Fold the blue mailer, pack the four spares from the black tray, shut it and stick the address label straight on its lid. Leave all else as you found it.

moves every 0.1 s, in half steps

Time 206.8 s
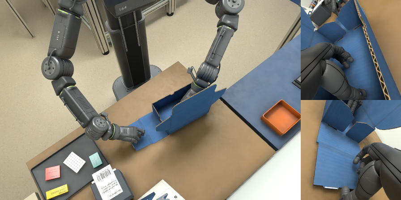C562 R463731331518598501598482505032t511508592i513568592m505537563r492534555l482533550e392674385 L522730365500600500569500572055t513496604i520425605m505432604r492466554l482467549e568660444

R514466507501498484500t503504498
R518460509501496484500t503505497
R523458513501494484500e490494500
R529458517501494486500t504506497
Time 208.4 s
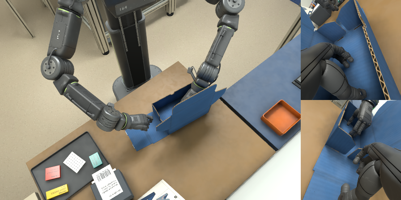C562 R472720340508600502596491525029t513511590i513568592m505537563r492534555l482533550e395670381 L522730365500600500569500572056t513496604i520425605m505430604r492466554l482467549e568660444

hold
R473510475502512496500
R444522452502524492500 L502526506
R427536439502530492500
R434548445502530492500
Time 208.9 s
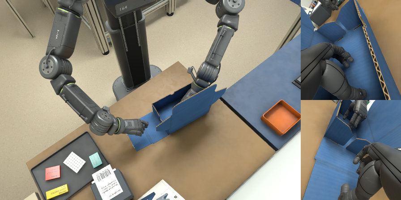C562 R466723334512599502598488516029t513511590i513568592m505537563r492534555l482533550e392670382 L522730365500600500569500572056t513496604i520425605m505430604r492466554l482467549e568660444

R458554462500522496500
R481558481500516498500
R500544494498508502500
R508530504498504504500
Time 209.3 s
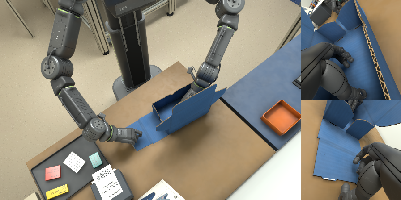C562 R461732330514599501599486506029t513511590i513568592m505537563r492534555l482533550e393673384 L522730365500600500569500572056t513496604i520425605m505431604r492466554l482467549e568660444

R514514505498502506500
R518508509500500506500
R518504509
R518504509e504496496
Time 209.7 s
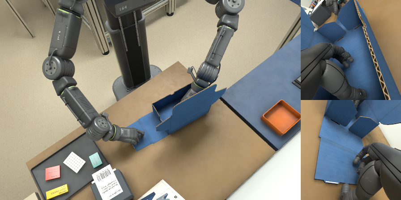C562 R462733331511599500599489505029t513511590i513568592m505537563r492534555l482533550e394674384 L522730365500600500569500572056t513496604i520425605m505431604r492466554l482467549e568660444

hold
R510504506t501500500
R508504504
hold
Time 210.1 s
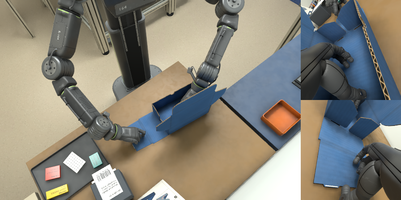C562 R463733331510599500599490505030t512509591i513568592m505537563r492534555l482533550e393673383 L522730365500600500569500572056t513496604i519426605m505431604r492466554l482467549e568660444

Rt502501500
hold
Rt503502500
hold
R508504504
R510504504t503503499
R512504506
R512502506500500496500
R512498506502500494500
R512494506502500490500t504504499
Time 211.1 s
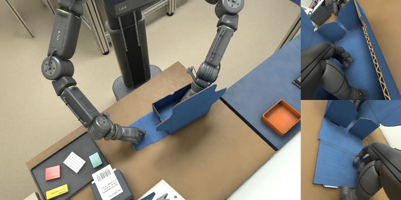C562 R463733331511599500599489506031t512509591i513568592m505537563r492534555l482533550e393673384 L522730365500600500569500572056t513497604i519426605m505431604r492466554l482467549e568660444

R512488506502502488500
R512484506502502488500t504505498
R512480508501502486500 L502528508
R512476508501500486500t505506497
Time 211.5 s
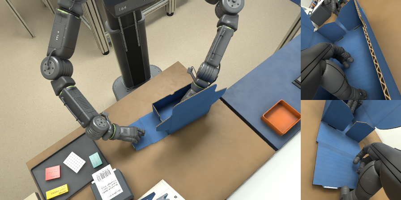C562 R464731331518598500598482505031t512508592i513568592m505537563r492534555l482533550e392673385 L522730365500600500569500572056t513497604i519426605m505432604r492466554l482467549e568660444

R514480507
R514486507t505507496
R514494505502500496500
R512498506
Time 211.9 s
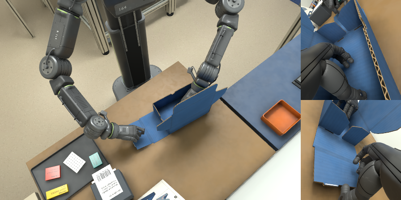C562 R464728332522598501597478505028t513511591i513568592m505537563r492534555l482533550e391673385 L522730365500600499569501572057t512499604i519428605m505431604r492466554l482467549e568660444

Rt504504497
hold
R512502506
R514492507502498496500
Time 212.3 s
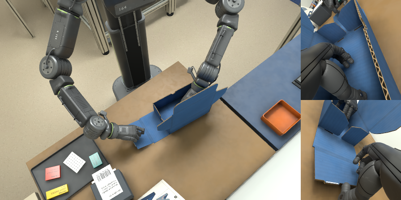C562 R464728332522597501597478505027t513512590i513568592m505537563r492534555l482533550e391673385 L522730365500600499569501572057t512499604i519429605m505431604r492466554l482467549e568660444

R518480511502496492500t504502498
R525468513502496488500
R531464517502494488500t504501498
R537466521502492492500
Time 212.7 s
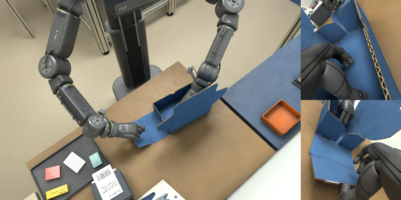C562 R466723333527596502596473508027t513512590i513568592m505537563r492534555l482533550e390673385 L522730365500600499569501572057t512499604i519429605m505431604r492466554l482467549e568660444

R541470524500490498500
R541482524500488508500t503500499
R539496524499484516500
R535508523497482520500t503498500
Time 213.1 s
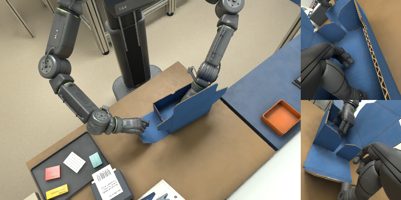C562 R471717336524597503596476514026t514514589i513568592m505537563r492534555l482533550e391671383 L522730365500600499569501572057t512499604i519429605m505430604r492466554l482467549e568660444

R533514525497482522500t502497500
R523522525497484520500t502496500
R515528525497486518500
R507530522498490512500t504496500
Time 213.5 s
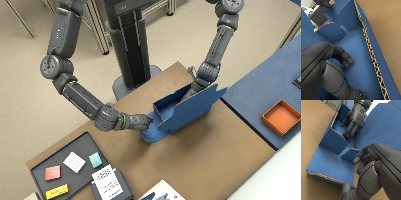C562 R473717338511599501597489523027t511513590i513568592m505537563r492534555l482533550e395669380 L522730366500600499569501572057t512499604i519428605m505430604r492466554l482467549e568660444

Rt505496500
R506528512504498502500t507496500
R506528510t509497500
Rt511498500
